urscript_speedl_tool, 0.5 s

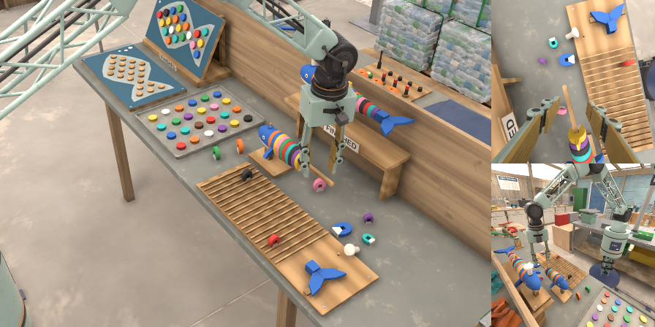R 202 892 1078, 0 100 1, -97 0 -23, 63. Base. Camera 1027, 0 63 77, 100 0 0

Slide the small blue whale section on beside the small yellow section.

speedl(in_tool([0.088, -0.024, -0.009, 0.01, 0.02, 0.72]), a=5)
rq_move(164)
set_base([0.000, 0.000, 0.000])
